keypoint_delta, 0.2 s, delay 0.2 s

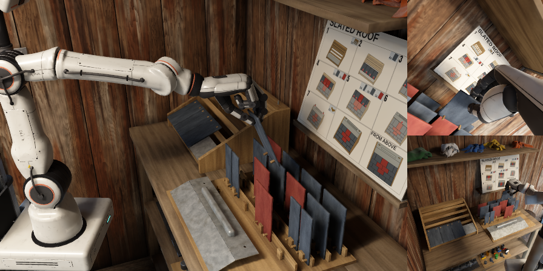R 121 547 1157, 53 85 -4, 83 -51 24, 0, tips 21 58 176, 33 79 178, 9 79 177, -15 61 80, -31 59 72. Base. Camera 928, -2 46 89, 100 4 0

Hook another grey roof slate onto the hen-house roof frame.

R443526581535478517537465517t502524491i498487495m499488495r500501500l501500500 B500500500
